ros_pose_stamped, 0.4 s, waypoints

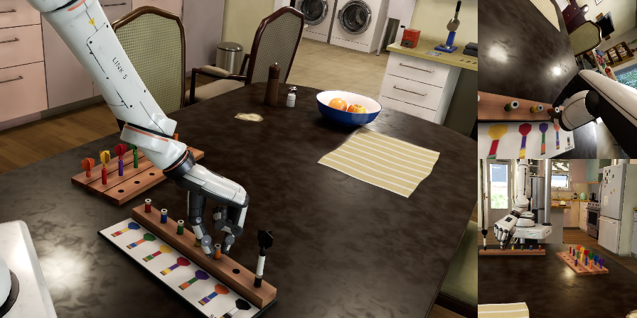R 523 19 62, -2 -26 -96, 99 -17 3, 2, tips 21 48 177, 23 80 178, 9 64 89, -14 61 79, -31 60 72. Camera 102 -638 659, 50 74 -45, 85 -51 11
pose: {position: {x: 0.5226, y: 0.0188, z: 0.0623}, orientation: {x: 0.758, y: 0.638, z: -0.093, w: 0.096}}
gripper: {position: 0.0021}
thumb: {thumb_x: 0.0212, thumb_y: 0.0484, thumb_z: 0.1765}
index: {index_x: 0.0228, index_y: 0.0795, index_z: 0.1782}
middle: {middle_x: 0.0092, middle_y: 0.0639, middle_z: 0.0891}
ring: {ring_x: -0.0140, ring_y: 0.0606, ring_z: 0.0794}
little: {little_x: -0.0310, little_y: 0.0595, little_z: 0.0724}

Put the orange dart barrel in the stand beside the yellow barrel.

pose: {position: {x: 0.5226, y: 0.0187, z: 0.0618}, orientation: {x: 0.758, y: 0.638, z: -0.093, w: 0.096}}
gripper: {position: 0.0064}
thumb: {thumb_x: 0.0211, thumb_y: 0.0461, thumb_z: 0.1767}
index: {index_x: 0.0218, index_y: 0.0834, index_z: 0.1784}
middle: {middle_x: 0.0092, middle_y: 0.0639, middle_z: 0.0889}
ring: {ring_x: -0.0141, ring_y: 0.0592, ring_z: 0.0797}
little: {little_x: -0.0301, little_y: 0.0589, little_z: 0.0729}
